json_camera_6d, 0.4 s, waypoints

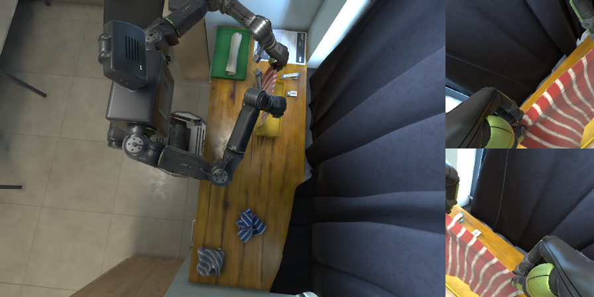R 214 -181 965, -1 6 100, 100 -4 1, 0, tips 14 42 125, 19 52 126, 3 49 125, -13 47 122, -28 49 109. L 238 -369 1015, 2 16 99, -96 -28 6, 0, tips 16 -46 122, 22 -56 126, 4 -53 124, -13 -49 122, -27 -51 110. Base. Camera 1922, 0 -20 -98
{"right": {"position": [0.214, -0.181, 0.965], "rotation": [-0.036, -0.998, 0.058, 0.999, -0.035, 0.013], "gripper": 0.000, "thumb": [0.014, 0.042, 0.125], "index": [0.019, 0.052, 0.126], "middle": [0.003, 0.049, 0.125], "ring": [-0.013, 0.047, 0.122], "little": [-0.028, 0.049, 0.109]}, "left": {"position": [0.238, -0.369, 1.015], "rotation": [-0.291, 0.945, -0.149, -0.957, -0.285, 0.061], "gripper": 0.000, "thumb": [0.016, -0.046, 0.122], "index": [0.022, -0.056, 0.126], "middle": [0.004, -0.053, 0.124], "ring": [-0.013, -0.049, 0.122], "little": [-0.027, -0.051, 0.110]}, "base": [0.000, 0.000, 0.000]}

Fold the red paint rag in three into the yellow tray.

{"right": {"position": [0.235, -0.176, 0.978], "rotation": [-0.037, -0.998, 0.058, 0.999, -0.037, 0.013], "gripper": 0.000, "thumb": [0.017, 0.066, 0.115], "index": [0.019, 0.037, 0.120], "middle": [0.004, 0.043, 0.123], "ring": [-0.013, 0.048, 0.122], "little": [-0.028, 0.049, 0.109]}, "left": {"position": [0.258, -0.363, 1.029], "rotation": [-0.291, 0.945, -0.149, -0.957, -0.285, 0.062], "gripper": 0.000, "thumb": [0.017, -0.059, 0.116], "index": [0.020, -0.045, 0.121], "middle": [0.004, -0.049, 0.123], "ring": [-0.013, -0.050, 0.122], "little": [-0.027, -0.051, 0.110]}, "base": [0.000, 0.000, 0.000]}
